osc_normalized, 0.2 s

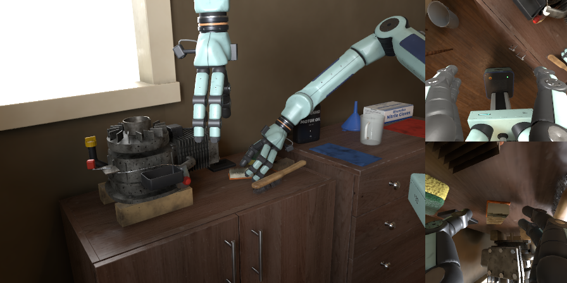R 641 -447 30, 61 27 -74, -37 93 4, 102, tips 0 -62 177, 15 64 178, -15 60 178. L 640 13 321, 0 0 -100, 0 -100 0, 152, tips 0 92 177, 15 -91 178, -15 -91 178. Camera 472 748 513, 23 -93 -30, -97 -22 -5

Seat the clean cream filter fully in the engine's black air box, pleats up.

[0.000, 0.000, 0.000, 0.000, 0.000, 0.000, -0.37, 0.000, 0.000, 0.000, 0.000, -0.013, 0.001, 0.000, 0.000, 0.000, 0.000, 0.000, 0.000, 0.000, 0.000, 0.000, -1.00, 0.000, 0.000, 0.000, 0.000, 0.000, 0.000, 0.000, 0.000, 0.000]
